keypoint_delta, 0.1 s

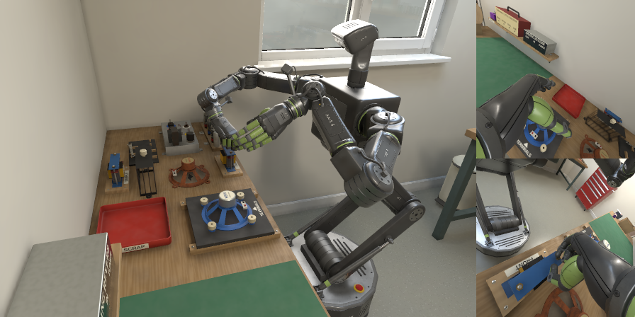R -25 598 1138, 0 100 1, 73 0 -68, 7, tips 18 31 107, 18 63 108, 6 43 74, -10 40 66, -22 39 59. L 22 376 836, -77 56 31, 36 -1 93, 96, tips 15 12 123, 21 -106 124, 4 -106 125, -13 -107 122, -28 -104 102. Base. Camera 698, 1 49 87, 100 -2 0

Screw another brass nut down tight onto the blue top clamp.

R505500488493500490506500512t500500500i500500500m500500500r500500500l500500500 L501500500 B500500500
